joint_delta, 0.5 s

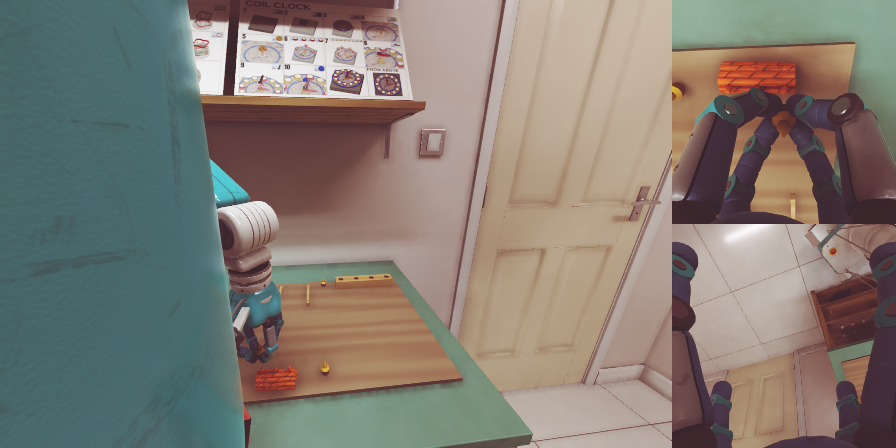R joints 15 146 8 98 -30 102 106, 273 -390 1393, 0 0 -100, 0 100 0, 126, tips 0 -73 123, 72 0 123, 0 72 123, -72 0 123. L joints -7 94 -43 142 50 -58 78, 166 402 881, 0 0 -100, -95 -31 0, 9, tips 0 11 123, 11 0 123, 0 -12 123, -11 0 123. Torso joints 543. Base. Head 60 16. Camera 123 80 1185, 49 83 -27, 86 -51 0

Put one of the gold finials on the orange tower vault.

Rr500500500 L501475490484485493489491t500489494i484501491m499515492r517501490 E500500
